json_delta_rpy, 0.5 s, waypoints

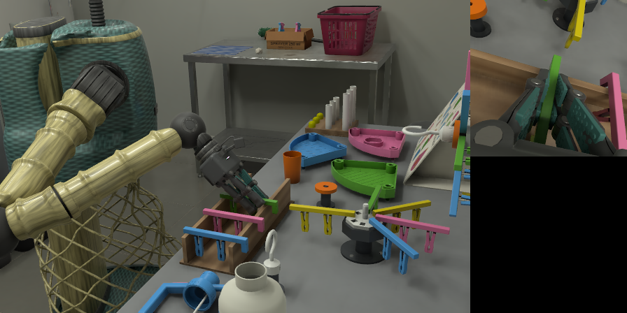R 499 -569 64, 65 -31 -69, -42 -91 1, 10. Camera 466 -1692 615, -1 93 -36, 100 -1 -5

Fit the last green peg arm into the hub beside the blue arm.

{"arm": {"position": {"x": 4.9, "y": -4.9, "z": 54.7}, "rotation": {"roll": 0.0, "pitch": -0.1, "yaw": 2.0}, "grip": 0.00}}
